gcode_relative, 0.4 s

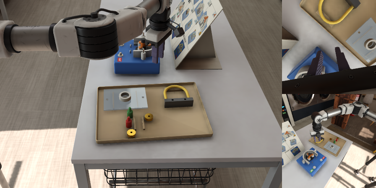R 805 152 122, 0 0 -100, -68 -74 0, 31. Base. Camera 534 -769 750, 17 75 -64, 98 -22 0

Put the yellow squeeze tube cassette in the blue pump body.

G91 G1 X10.4 Y-86.3 Z-24.7 A0.4 B-0.1 C20.7 S30.9
